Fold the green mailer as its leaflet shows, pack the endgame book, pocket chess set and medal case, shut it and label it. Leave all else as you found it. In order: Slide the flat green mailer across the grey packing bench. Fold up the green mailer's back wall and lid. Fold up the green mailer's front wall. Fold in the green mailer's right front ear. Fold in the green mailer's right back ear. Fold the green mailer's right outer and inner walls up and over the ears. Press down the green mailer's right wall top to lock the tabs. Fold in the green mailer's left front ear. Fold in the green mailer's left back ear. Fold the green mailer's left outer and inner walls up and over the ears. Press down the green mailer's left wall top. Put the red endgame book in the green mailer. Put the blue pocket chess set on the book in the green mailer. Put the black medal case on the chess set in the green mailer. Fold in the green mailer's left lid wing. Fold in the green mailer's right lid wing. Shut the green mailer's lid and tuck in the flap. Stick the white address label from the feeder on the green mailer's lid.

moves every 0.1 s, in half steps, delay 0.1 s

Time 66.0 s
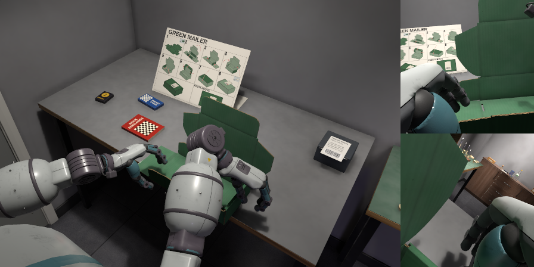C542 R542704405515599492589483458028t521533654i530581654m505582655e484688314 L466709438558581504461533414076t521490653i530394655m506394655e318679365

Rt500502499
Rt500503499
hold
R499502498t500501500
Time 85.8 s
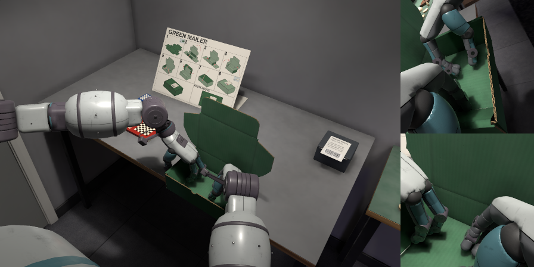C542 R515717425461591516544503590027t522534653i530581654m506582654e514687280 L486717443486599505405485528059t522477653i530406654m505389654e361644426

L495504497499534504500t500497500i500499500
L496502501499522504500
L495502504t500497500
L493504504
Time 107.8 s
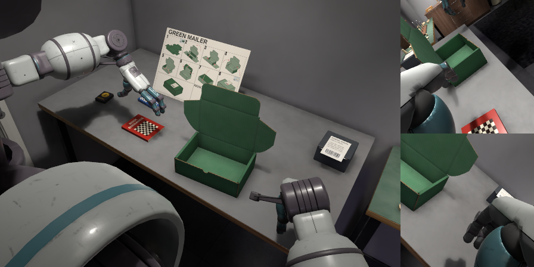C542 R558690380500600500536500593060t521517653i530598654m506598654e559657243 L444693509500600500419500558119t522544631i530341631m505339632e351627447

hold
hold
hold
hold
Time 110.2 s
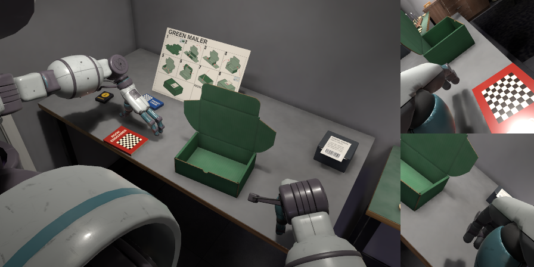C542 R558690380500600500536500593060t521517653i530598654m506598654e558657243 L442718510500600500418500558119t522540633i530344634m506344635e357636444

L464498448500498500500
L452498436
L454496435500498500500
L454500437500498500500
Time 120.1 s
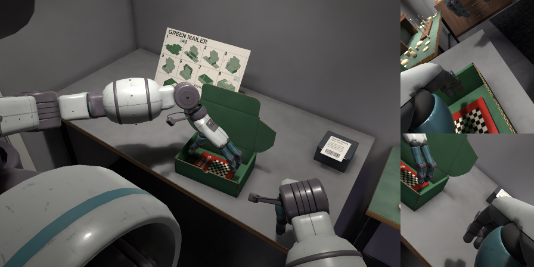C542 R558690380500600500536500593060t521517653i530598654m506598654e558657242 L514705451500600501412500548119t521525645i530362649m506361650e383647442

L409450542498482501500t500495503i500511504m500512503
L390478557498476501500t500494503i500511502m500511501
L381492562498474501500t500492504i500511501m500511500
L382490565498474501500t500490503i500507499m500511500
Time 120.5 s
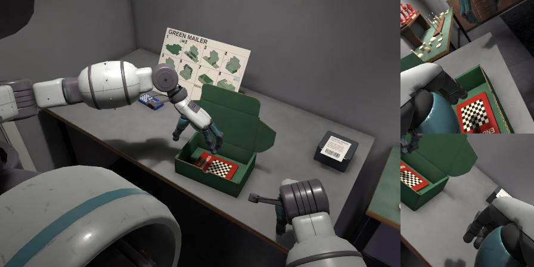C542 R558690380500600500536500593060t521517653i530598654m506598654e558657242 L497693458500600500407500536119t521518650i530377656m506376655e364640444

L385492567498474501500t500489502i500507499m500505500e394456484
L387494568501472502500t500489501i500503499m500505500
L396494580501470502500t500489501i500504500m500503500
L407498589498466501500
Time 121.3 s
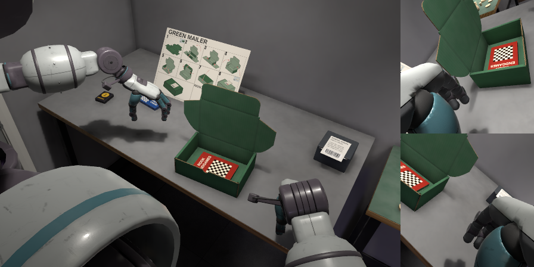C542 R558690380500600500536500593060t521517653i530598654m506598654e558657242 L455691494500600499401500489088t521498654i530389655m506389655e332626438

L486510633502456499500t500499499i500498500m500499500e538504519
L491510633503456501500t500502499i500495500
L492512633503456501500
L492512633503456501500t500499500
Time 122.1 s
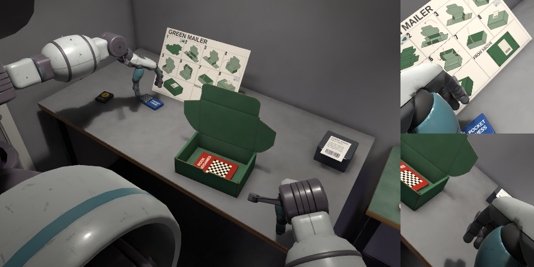C542 R558690380500600500536500593060t521517653i530598654m506598654e558657243 L448696549501600498426499433086t521496653i530389655m506389655e355630447

L499582530503490501500
L502574512
L504546501e516512497
L504518499
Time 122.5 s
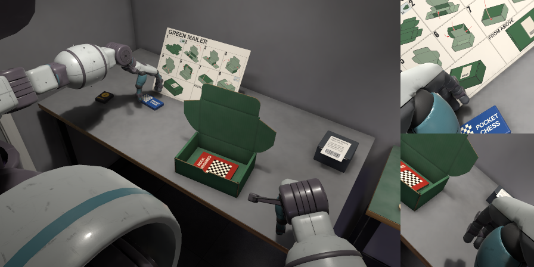C542 R558690380500600500536500593060t521517653i530598654m506598654e558657243 L448711558500600498432499426086t521495653i530389655m506389655e367635447

hold
hold
L501502497
hold
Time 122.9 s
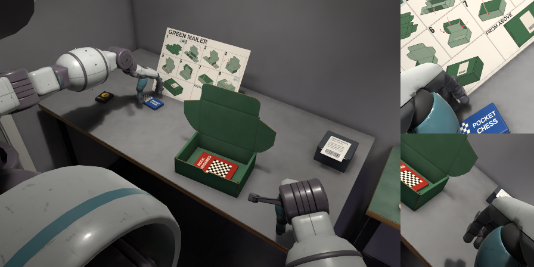C542 R558690380500600500536500593060t521517653i530598654m506598654e558657243 L448713558500600499432500426086t521495653i530389655m506389655e368635447

L500506500500498500500t500496500i500504500m500503500
L498516501t500493500i500507500m500507500
L500524500500498500500t500490500i500510500m500510500
L500524500t500489500i500511500m500511500
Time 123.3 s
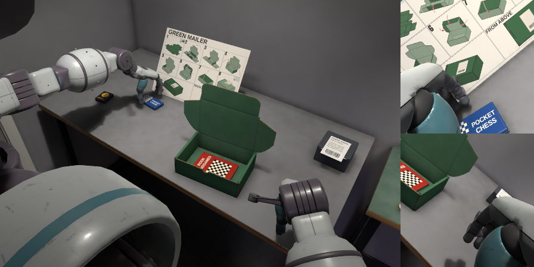C542 R558690380500600500536500593060t521517653i530598654m506598654e558657243 L448715557500600499433500426080t521492653i530392655m506391655e368636447

L500524500502498499500t500489500i500511500m500511500
L498524501500496500500t500490500i500510500m500511500
L500520500t500492500i500501500m500505500
L500510500t500498500i500502500m500501500
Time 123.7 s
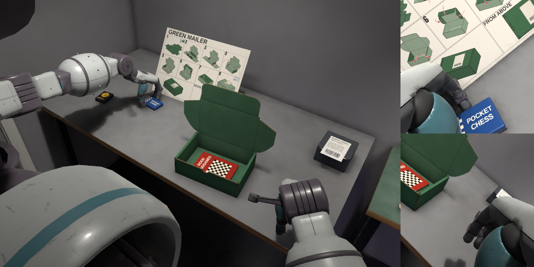C542 R558690380500600500536500593060t521517653i530598654m506598654e558657243 L448720558500600500434500425056t521481653i530405655m506405655e370638446

Lt501485498i500509499m500504499
Lt502474495i500518497m500508498
Lt503470493i500520496m500511497
Lt503468493i500522495m500513497
Lt503470493i500521495
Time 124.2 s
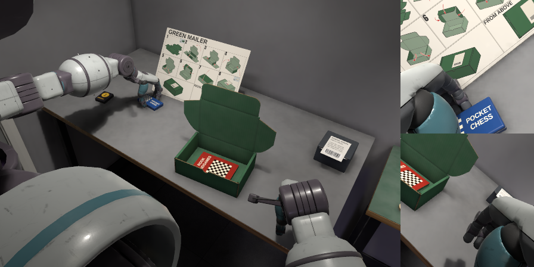C542 R558690379500600500536500593060t521517653i530598654m506598654e558657242 L448720558500600500435500424052t521479653i530406655m506406654e370638446

Lt502472494i499520496m500512498
Lt502474495i499519497m500511498
Lt502475495i499517497m500510498
Lt502476496i500516497m501509498
Lt502478496i500515497
Lt502479496i500514497m501508498
L499498498t502481497i500513498
L501480496
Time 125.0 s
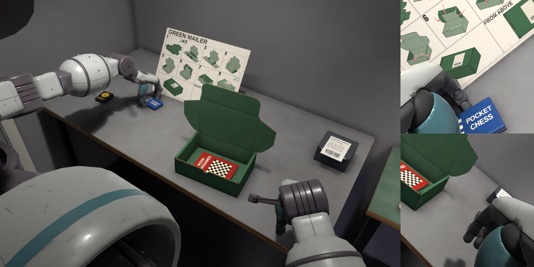C542 R558690379500600500536500593060t521517653i530598654m506598654e558657242 L448720558500600500435500424052t521479653i530407655m506406654e370638446

L505448484t502479497i500514498
L511416463502498499500
L513412437500496500500
L515424415498496501500e421472490
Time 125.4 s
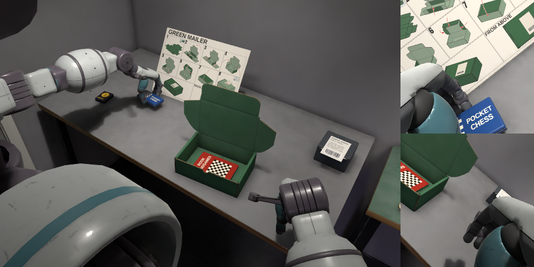C542 R558689380500600500536500593060t521517653i530598654m506598654e559657243 L449710554500600500435500424053t522480653i530407655m506407654e362635446

L518444400498496501500e424476485
L520464386498494501500
L519482376498494501500t501480497i499513498m500507499
L518488372498494501500
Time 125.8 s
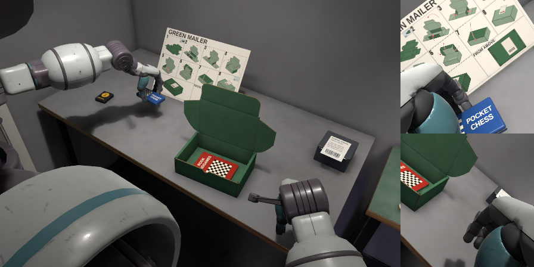C542 R558689380500600500536500593060t521517653i530598654m506598654e558657242 L453697534500600501438501421053t522480653i530407655m506407654e346631443

L518488372496494501500
L518488372496494501500
L525490374496494501500
L530492379496494501500t501482497i500512497e490508489
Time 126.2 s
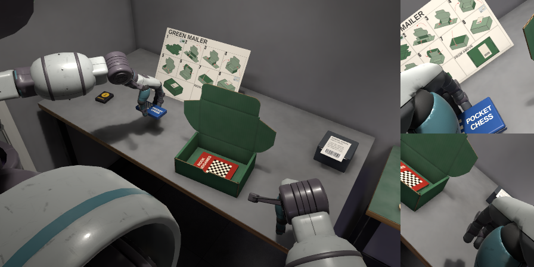C542 R558690380500600500536500593060t521517653i530598654m506598654e558657242 L457695507500600501442501418053t522480653i529407655m506407655e335631438

L544494383498494501500e509518495
L557494391498494501500i500512498
L570500399496494501500t501480497
L586498414498496501500t501479497i500513498m500507498
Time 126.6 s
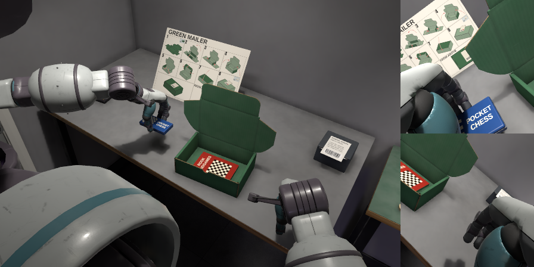C542 R558690380500600500536500593060t521517653i530598654m506598654e558657242 L465693482500600501446501416053t522480653i530407654m506407655e336635436

L596500427498496501500
L602502438498496501500e604550509
L606500443499496503500t501480497e610544509
L606500445501496502500e614542503
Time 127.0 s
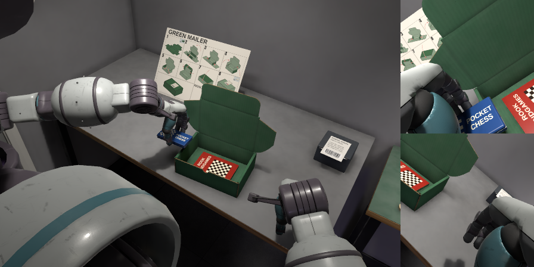C542 R558690380500600500536500593060t521517653i530598654m506598654e558657243 L484693466501600500449500414053t522480653i530407655m506407655e354647437

L602504450500496500500e610538496
L593508457e598532491
L582516467500498500500e585526489
L569524480e570520490
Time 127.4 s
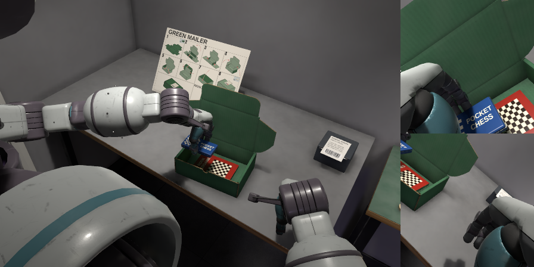C542 R558690380500600500536500593060t521517653i530598654m506598654e558657243 L506693455500600500452500412053t522480653i530407655m506407655e377655436

L548520491
L522508497
hold
L497500499
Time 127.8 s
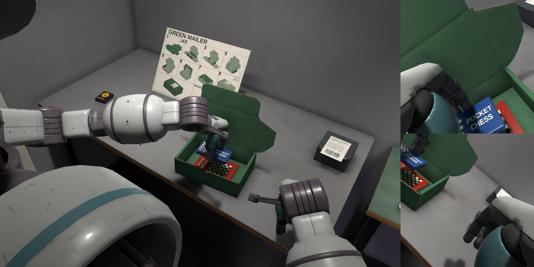C542 R558690380500600500536500593060t521517653i530598654m506598654e558657243 L517697453499600500452500412053t522480653i530407655m506407655e388657435

hold
hold
hold
L502500499
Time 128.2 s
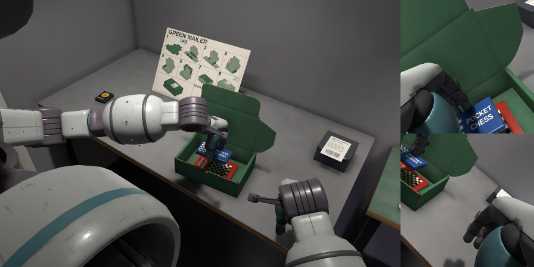C542 R558690380500600500536500593060t521517653i530598654m506598654e558657242 L516697453500600500452500412053t522480653i530407655m506407655e388658435

hold
L500500500
hold
Lt500481497
L500504500
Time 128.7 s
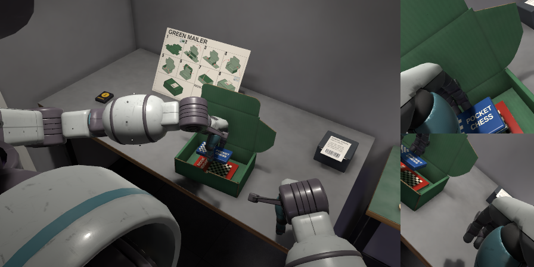C542 R558690380500600500536500593060t521517653i530598654m506598654e558657242 L516697453500600500452500412053t522480653i530407655m506407655e388658435

L503526501
L503550501
L503564501
L503560501
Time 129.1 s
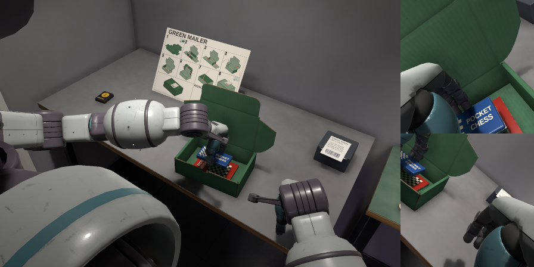C542 R558690380500600500536500593060t521517653i530598654m506598654e558657242 L517704453500600500452500412053t521480653i530407655m506407655e388659433

L502552499e496512489
L500540500e498506492
L501528502e498506494
L498520501
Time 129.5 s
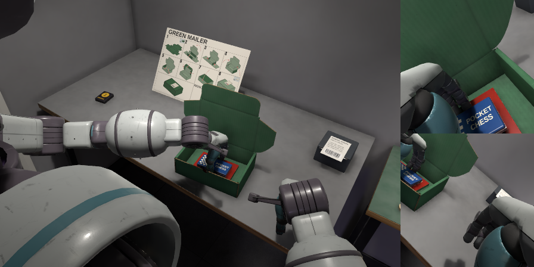C542 R558689380500600500536500593060t521517653i530598654m506598654e558657242 L517714453500600500452500412053t521480653i530407655m506407655e388662430

L497512499
hold
L500504500
L500504500t501480497
Lt500485498i500510499m500505499
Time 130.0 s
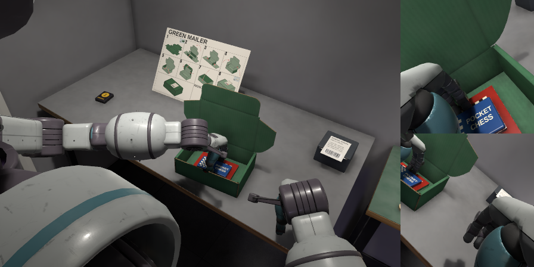C542 R558690380500600500536500593060t521517653i530598654m506598654e558657242 L517716453500600501452501412053t521480653i530407655m506407654e387663430

Lt500495500i500503500m500502500
L500502500t500501500i500499500m500499500
hold
L500500500i500499500m500499500
Lt500500499i500498500m500498500
Lt500502500i500496500m500496500
Lt500506500i500491500m500492500
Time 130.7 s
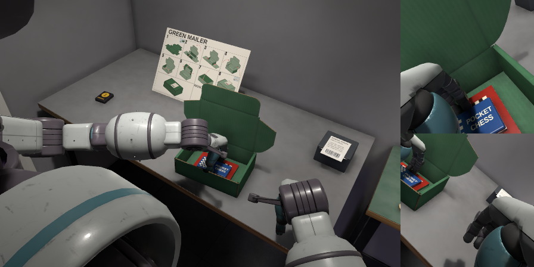C542 R558690380500600500536500593060t521517653i530598654m506598654e558657242 L517716453500600500452500412057t521483653i530406655m506405655e387663430

Lt500508500i500488500m500490500
Lt500505500m500491500
Lt500501500i500497500m500494500
L500494500t501500500m500496500
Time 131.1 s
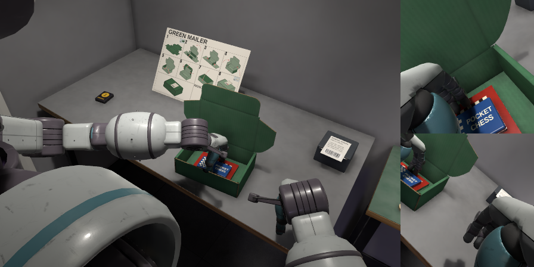C542 R558690380500600500536500593060t521517653i530598654m506598654e558657243 L517716453500600500452500412074t521489653i530395655m506396654e387663430

L500474500t500503500i500498500m501494500
L500448500t500507500i500494500m500493500
L496416499t500510500i500490500m500493500e501474523
L486398502t500510500i500491500m500494500e495466529
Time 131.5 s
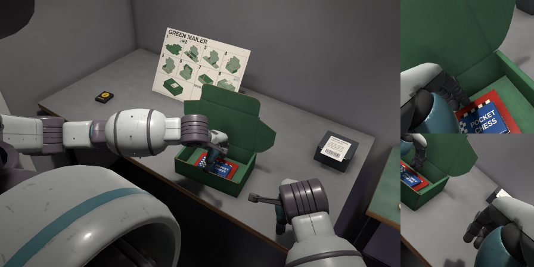C542 R558690380500600500536500593060t521517653i530598654m506598654e558657243 L517710453500600500452500412081t521492653i530392655m506389654e387662431

L452410520m500496500e459462530
L414440538e420462526
L384468556e388460517
L374482564e375456509
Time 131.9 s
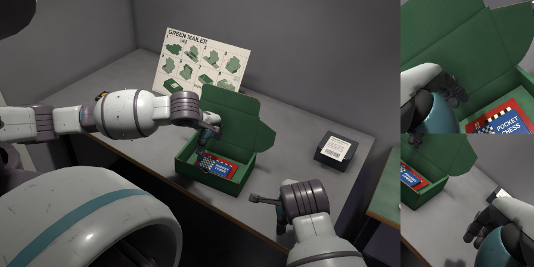C542 R558690380500600500536500593060t521517653i530598654m506598654e558657242 L508693457500600501452501412098t521501653i530383655m506383654e379655437

L370492567e370450502
L372496566e373446497
L377494569e380440493
L382494576e389436489
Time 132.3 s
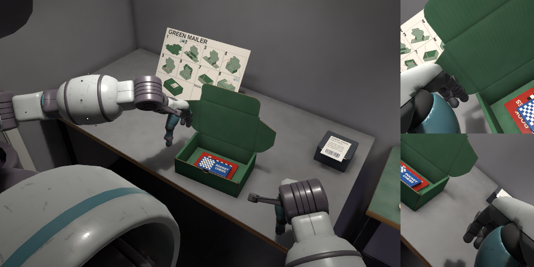C542 R558690380500600500536500593060t521517653i530598654m506598654e558657242 L481690471500600500452500412098t521502653i530383655m506383654e352644437

L384498584e401434488
L388502589500498500500e413436486
L394502595e429440487
L400504602e444446489
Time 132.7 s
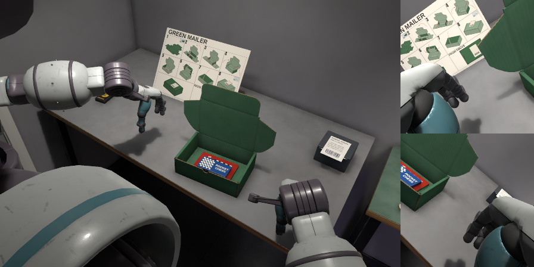C542 R558690380500600500536500593060t521517653i530598654m506598654e558657242 L456690488500600500453500412098t521502653i530383655m506383654e331631435

L407508608e460456494
L410506613
L412510612
L415508614
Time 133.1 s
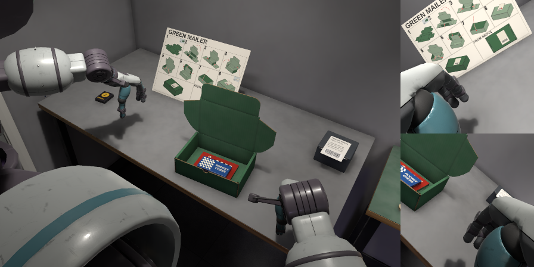C542 R558690380500600500536500593060t521517653i530598654m506598654e558657242 L436691511500600499453499412098t521502653i530383655m506383654e321621434

L415510614
L415510614502498499500
L415510614
L415510614
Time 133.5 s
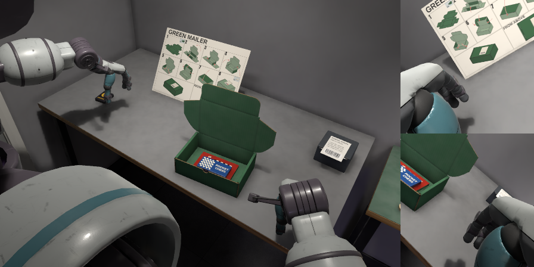C542 R558690380500600500536500593060t521517653i530598654m506598654e558657242 L417693535500600499453499412098t521502653i530383655m506383654e322619435

L416516611e538508521
L424524602
L442544580
L460568553
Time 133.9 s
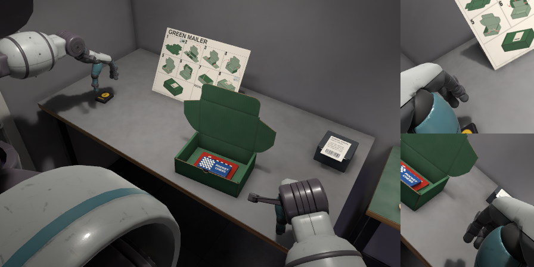C542 R558689380500600500536500593060t521517653i530598654m506598654e558657243 L400696558500600499453499412098t521502653i530383655m506383654e330621439

L481582527503498501500
L495578510
L502550499
L503518497
